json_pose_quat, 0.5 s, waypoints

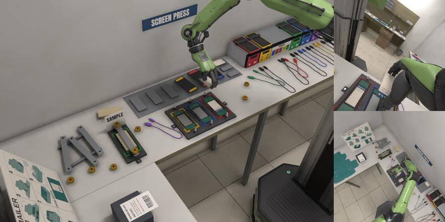R 417 -441 204, -4 6 -100, 2 100 6, 73, tips 15 2 124, 24 90 126, 6 91 126, -10 41 59. Base. Camera 1164 428 1128, -37 -61 -70, -85 53 -1
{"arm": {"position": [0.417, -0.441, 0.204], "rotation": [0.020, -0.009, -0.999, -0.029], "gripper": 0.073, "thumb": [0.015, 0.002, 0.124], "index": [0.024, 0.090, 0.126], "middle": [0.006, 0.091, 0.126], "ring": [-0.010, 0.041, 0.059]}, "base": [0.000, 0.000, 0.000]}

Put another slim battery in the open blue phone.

{"arm": {"position": [0.412, -0.441, 0.206], "rotation": [0.017, -0.009, -0.999, -0.029], "gripper": 0.058, "thumb": [0.014, 0.008, 0.125], "index": [0.024, 0.087, 0.126], "middle": [0.006, 0.089, 0.125]}, "base": [0.025, 0.000, 0.000]}
